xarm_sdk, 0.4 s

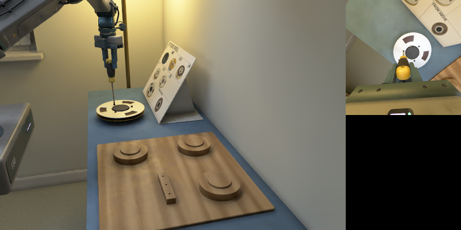R 434 519 1018, 1 0 -100, 72 -69 0, 31. Base. Camera 378 -727 1320, 23 89 -40, 97 -25 0
arm.set_servo_cartesian([434.2, 518.7, 1017.9, 179.7, -0.2, 46.4])
arm.set_gripper_position(241)
base.move(0.0, 0.0, 0.0)

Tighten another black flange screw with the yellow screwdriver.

arm.set_servo_cartesian([435.3, 519.3, 1013.6, 179.8, -0.2, -8.1])
arm.set_gripper_position(167)
